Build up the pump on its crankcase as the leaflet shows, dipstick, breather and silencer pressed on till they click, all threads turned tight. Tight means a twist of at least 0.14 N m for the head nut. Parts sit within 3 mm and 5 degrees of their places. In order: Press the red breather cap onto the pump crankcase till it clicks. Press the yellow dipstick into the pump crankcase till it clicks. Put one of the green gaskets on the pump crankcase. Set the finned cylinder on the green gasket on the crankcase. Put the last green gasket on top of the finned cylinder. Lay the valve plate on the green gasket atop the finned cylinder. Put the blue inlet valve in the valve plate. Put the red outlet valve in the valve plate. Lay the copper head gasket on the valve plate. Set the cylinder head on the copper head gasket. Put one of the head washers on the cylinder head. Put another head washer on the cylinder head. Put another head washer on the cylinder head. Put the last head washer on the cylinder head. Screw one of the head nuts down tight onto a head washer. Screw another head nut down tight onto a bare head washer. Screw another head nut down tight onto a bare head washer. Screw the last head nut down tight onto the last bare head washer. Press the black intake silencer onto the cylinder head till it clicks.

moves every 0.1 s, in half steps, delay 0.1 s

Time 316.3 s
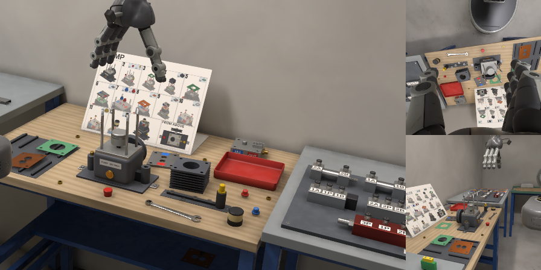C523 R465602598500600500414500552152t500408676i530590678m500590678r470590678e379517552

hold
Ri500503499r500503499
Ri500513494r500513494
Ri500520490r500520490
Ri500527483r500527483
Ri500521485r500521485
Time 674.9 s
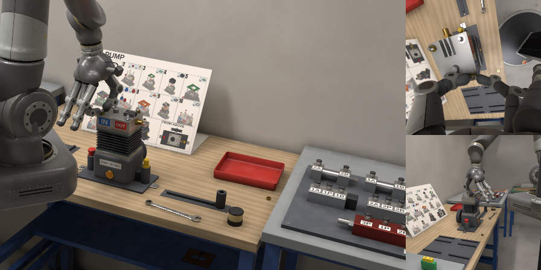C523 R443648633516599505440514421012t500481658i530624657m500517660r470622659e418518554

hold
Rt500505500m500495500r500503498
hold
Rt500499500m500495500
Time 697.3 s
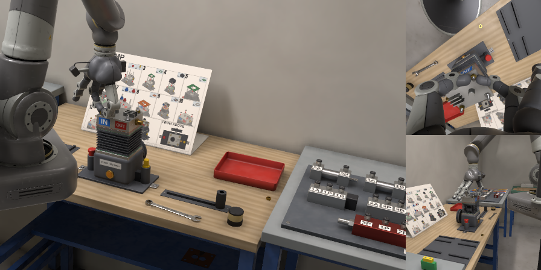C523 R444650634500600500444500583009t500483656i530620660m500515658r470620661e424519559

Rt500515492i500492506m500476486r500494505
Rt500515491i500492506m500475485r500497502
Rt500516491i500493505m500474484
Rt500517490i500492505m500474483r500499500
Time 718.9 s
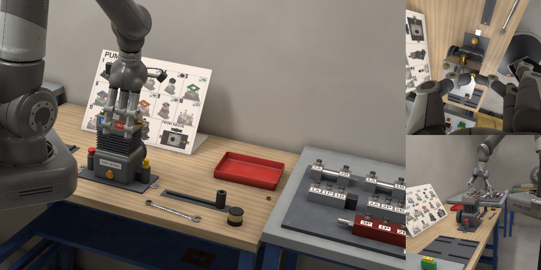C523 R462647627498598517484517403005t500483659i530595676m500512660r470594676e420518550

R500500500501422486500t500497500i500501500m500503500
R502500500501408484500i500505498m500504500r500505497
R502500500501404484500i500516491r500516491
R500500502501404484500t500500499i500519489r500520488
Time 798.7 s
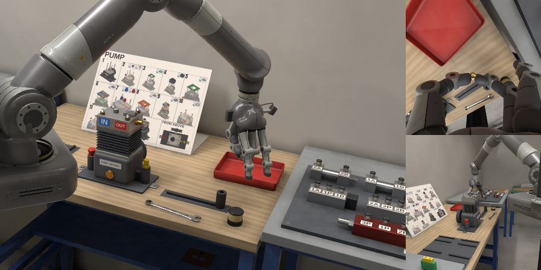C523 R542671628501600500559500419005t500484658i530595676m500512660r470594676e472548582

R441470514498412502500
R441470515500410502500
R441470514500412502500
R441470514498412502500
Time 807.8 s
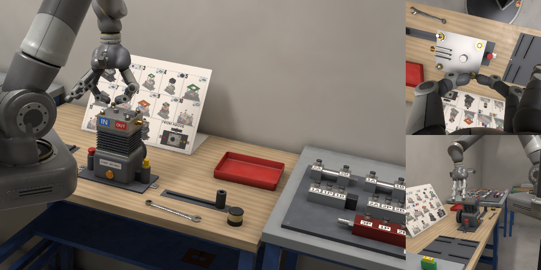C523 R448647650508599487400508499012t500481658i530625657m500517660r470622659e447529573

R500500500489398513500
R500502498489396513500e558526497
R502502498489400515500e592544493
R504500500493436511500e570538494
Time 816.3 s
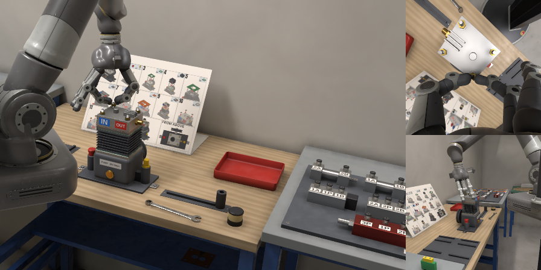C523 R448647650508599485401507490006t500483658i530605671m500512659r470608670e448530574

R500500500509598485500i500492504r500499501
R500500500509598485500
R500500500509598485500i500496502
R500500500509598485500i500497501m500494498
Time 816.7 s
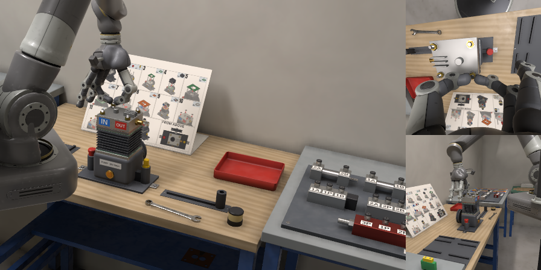C523 R449647650509599485422516561005t500483659i530597675m500512659r470607671e443528575

R500500500509598485500
R500500500509598485500
R500500500509596485500
R500500500509598485500
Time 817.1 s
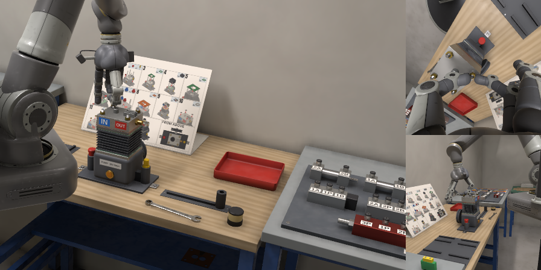C523 R449647650509599485486516598005t500483659i530595676m500512660r470607671e439527576

R500500500509598487500
R500500500509598485500
R500500500509598485500
R500500500509596485500
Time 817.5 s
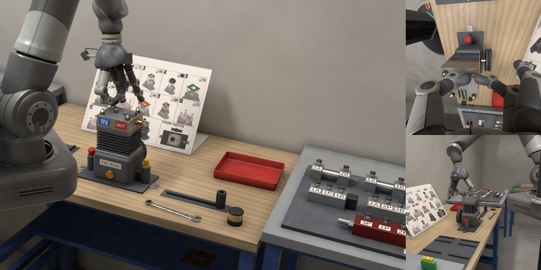C523 R449647650509599485559507581005t500483658i530595676m500512660r470607671e435527577

R500500500509596485500
R500500500509598485500
R500500500509598485500
R500500500509598485500
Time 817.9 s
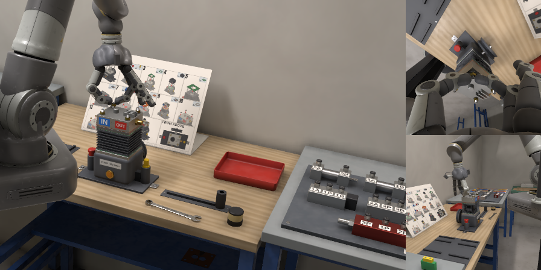C523 R449647650508599485598495519005t500484658i530595676m500513661r470607671e432526577

R500500500505572489500
R500500500502532496500
Rm500492495
hold
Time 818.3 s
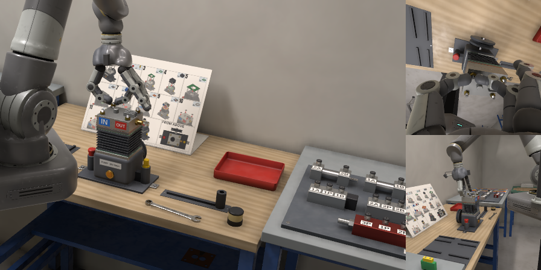C523 R449647650508599485599490486005t500484658i530595676m500513661r470607671e431526578

Rt500504498
R500500500500498500500t500502499m500496498
R500500500500496500500t500499500m500501500
R500500500498470504500t500498500m500502500
R500500502495432511500t500497500m500503500
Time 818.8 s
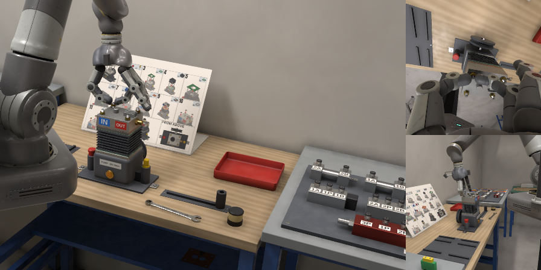C523 R449647650508599485599490491006t500484658i530595676m500513661r470607671e431526577

R500500500491410513500i500505497m500504500r500503498
R500500500491404513500i500517491r500509494
R500500500491402515500i500520488m500501499r500512491
R500500500491402515500i500516490r500510492
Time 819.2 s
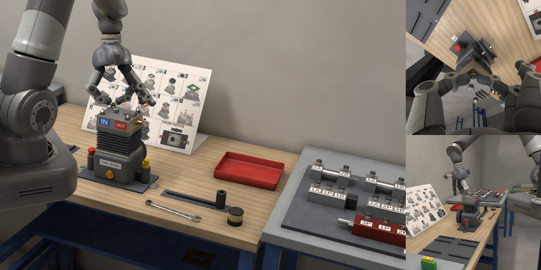C523 R449647650509598485583501556012t500482658i530606670m500517661r470612667e434526577

R500500502491402515500i500512491r500509493e522504496
R498500500491402515500i500509493r500505496
R500500500491404515500i500507495r500505496
R500500500491404515500i500504497r500503497
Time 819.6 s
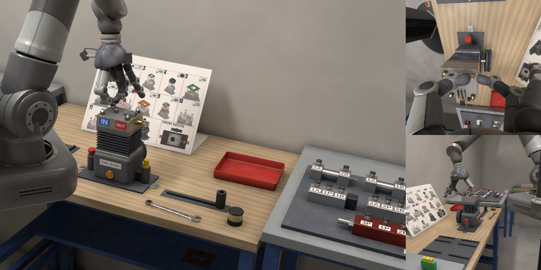C523 R449647650509599485522512597012t500481658i530621659m500517660r470622660e438527576

R498500500491404515500
R498500498491402515500r500502498
R500500498491400515500i500501499
R500500498491398515500
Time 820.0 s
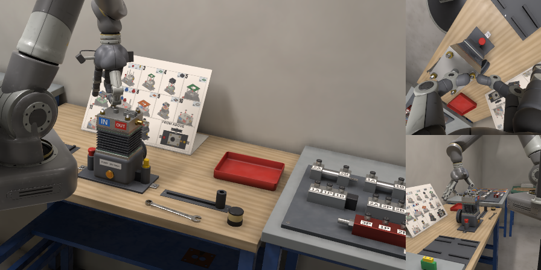C523 R448647650509599485449517584012t500481658i530624657m500517660r470624657e441528576

R500500500491398515500
R500500500491398515500
R500500498491398515500
R500500498491398515500e530508495
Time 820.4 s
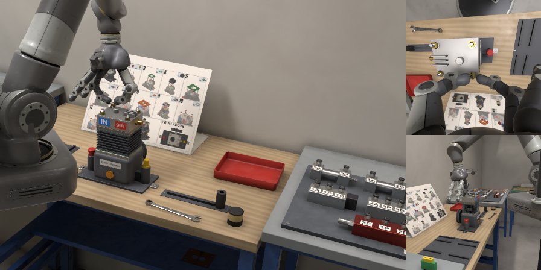C523 R448647650509599486403512522012t500481658i530625657m500517660r470625657e445529575

R500500498491398515500
R502500498489398515500
R500500498489400515500e544520496
R500500500491410515500e568532492
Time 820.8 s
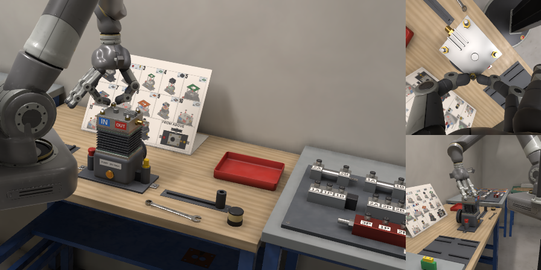C523 R448647649509599485416499446012t500481658i530625657m500517660r470625657e453532574

R502500500497446508500
hold
R496500500500498500500e506504501
hold
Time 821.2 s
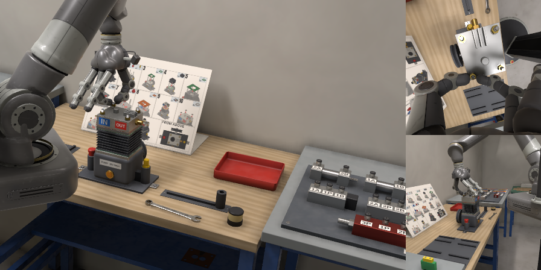C523 R448647649508599486438494421012t500481658i530625657m500517660r470625657e459534573

hold
hold
hold
hold
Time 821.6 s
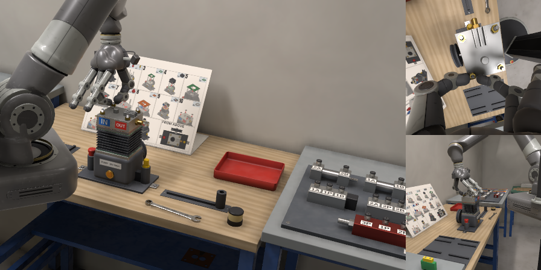C523 R448647649508599486438494421012t500481658i530625657m500517660r470625657e460535573

R500498500
R498498500
hold
hold
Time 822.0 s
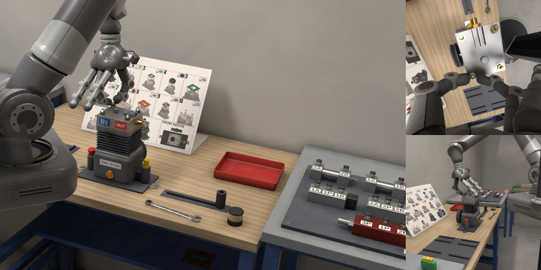C523 R448647650508599486438494422012t500481658i530625657m500517660r470625657e459535573

Rt500501500m500499500
Rt500505500m500495500
hold
Rt500504500m500495500
Rt500499500m500495500
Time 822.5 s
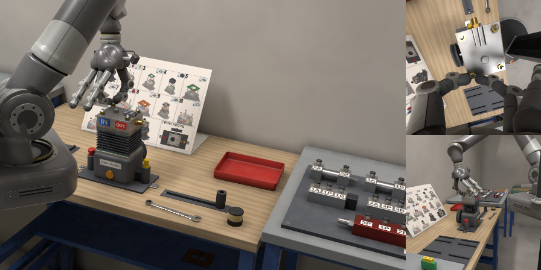C523 R448647650508599486438494422006t500484658i530625657m500513661r470625657e459535573

Rt500501499i500499501m500497498r500499501
Rt500503497i500495504m500495496r500495504
Rt500505497i500493506m500493495r500493506
Ri500492506r500492506
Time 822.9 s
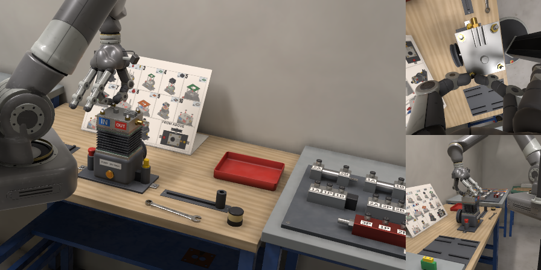C523 R448647650508599486438494422006t500483658i530621660m500512660r470620660e459535573

R500500498502528496500t500506497i500492506r500492506e470486505
R498500498505570489500i500492506r500492506e437470510
R498500500509594485500i500492505m500492496r500492505
R498500500509600485500i500492505r500492505
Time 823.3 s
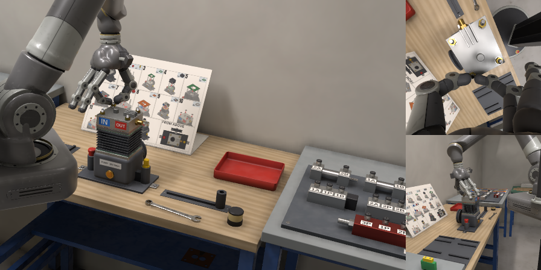C523 R448647650508599486411501455005t500483658i530611667m500512660r470611668e451530574

R500500500509600485500t500506497i500492505r500492505
R500500498509600485500i500492505r500492505
R500500498509600485500i500492505r500492505
R500500498509600485500i500492504m500494497r500493503
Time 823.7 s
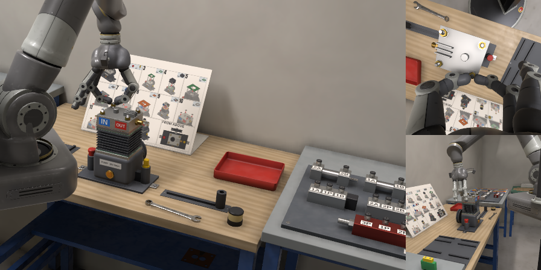C523 R448647650508599486405512529005t500483659i530601673m500511660r470601674e445529575

R500500498509598485500
R498500498509598485500
R498500498509598485500t500507496i500498501r500498501
R498500498509598485500
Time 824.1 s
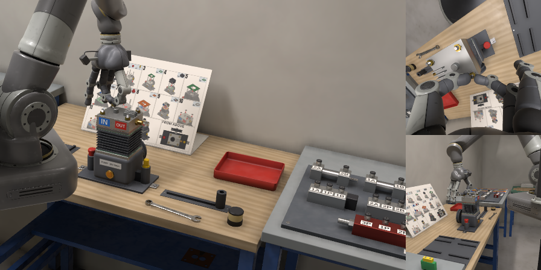C523 R449647650509599486452517586005t500483659i530596676m500511660r470596675e441527576

R498500498509598487500
R498500498509598487500
R498500498509600485500
R498500500507598485500
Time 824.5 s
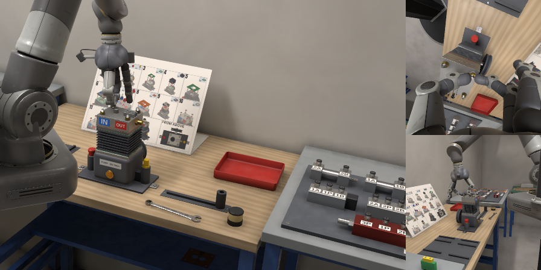C523 R449647650509599486526512596005t500484659i530595676m500512660r470595676e437527576

R498500500509598485500
R498500500509598485500
R498500500509598485500
R498500500509598485500
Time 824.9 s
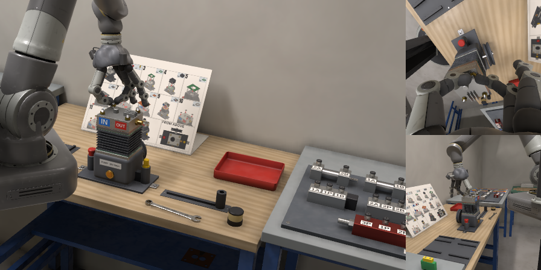C523 R449647650508599485585501553005t500484658i530595676m500513661r470595676e433526577

R498500500509598485500
R500500500509598485500t500504497m500491495
R500500500505568489500
R500500500502528496500
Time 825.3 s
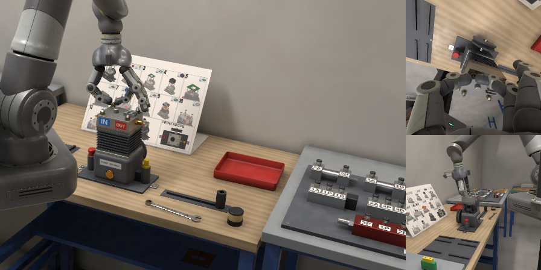C523 R449647650508599485599490489005t500485658i530595676m500513661r470595676e431526578

hold
hold
hold
R500500500500496500500
R500500500500488502500t500502499m500496498
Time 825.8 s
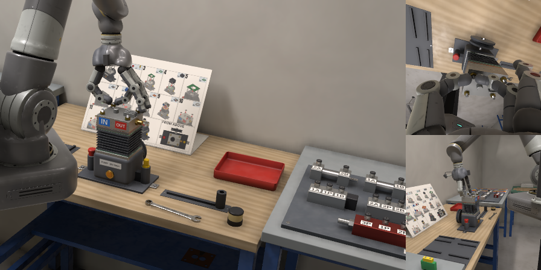C523 R449648650508599485599490487005t500485658i530595676m500513661r470595676e431526578

R500500500497456506500t500499500m500501500
R500500500493422511500t500498500m500502500
R498500502491404515500t500497500m500504500
R498500500491402515500t500497500
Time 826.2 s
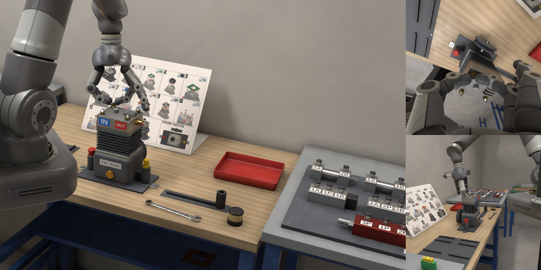C523 R449648650509599485596496529008t500483658i530595676m500515661r470595676e432526577

R500500500491402515500i500512493r500512494
R500500500491402515500i500519490m500501499r500517491e522504496
R500500502493402515500i500520488m500500499r500520488
R500500500491404515500i500515489r500516489
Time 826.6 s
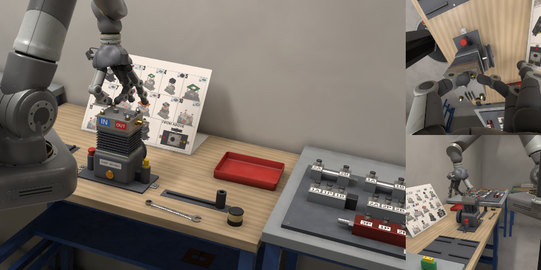C523 R449648650509599485550508586012t500481657i530610668m500517661r470608670e436527577

R498500500491404515500i500506495r500512490
R498500500491402515500r500508493
R500500498491402515500i500505496
R500500498491402515500
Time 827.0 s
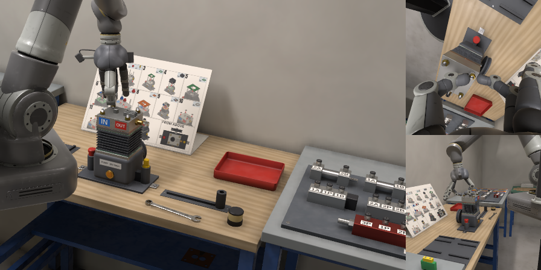C523 R448648650508599485477516596013t500481658i530616665m500517660r470623658e440527576

R498500500491400515500i500505496
R500500500491398515500i500505496r500501499
R500500498491398515500i500505496
R500500498491398515500i500505496
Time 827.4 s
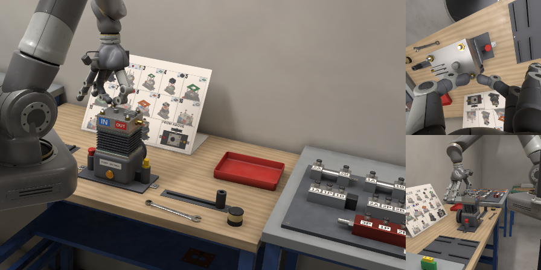C523 R448648650508599485415515551013t500481658i530621661m500517660r470624657e444528575

R500500498491398515500
R500500498491398515500
R500500498491400515500i500502498e532510495
R502500500491400515500
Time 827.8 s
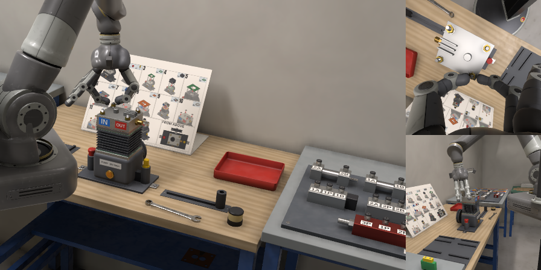C523 R448647649509599486403505475013t500481658i530623659m500517660r470624657e449530574

R502500500491398515500e560526494
R500500498493422513500e566532492
R502500500497464506500
hold
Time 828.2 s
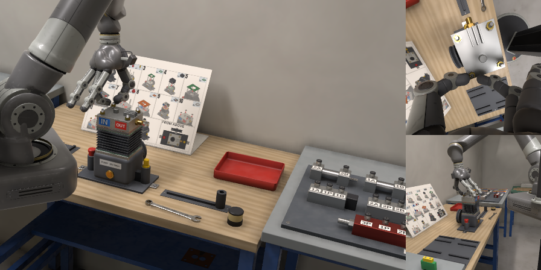C523 R448648649508599486438493422013t500481658i530623659m500517660r470624657e459534573

hold
hold
hold
hold
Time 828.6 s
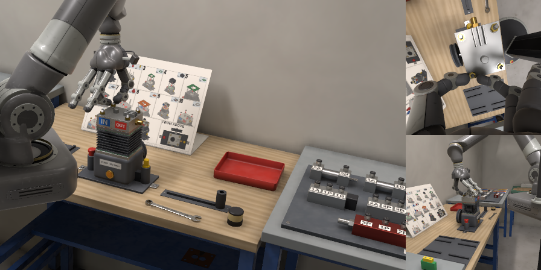C523 R448648649508599485438494422013t500481658i530623659m500517660r470624657e459534573

R502500500
hold
hold
hold
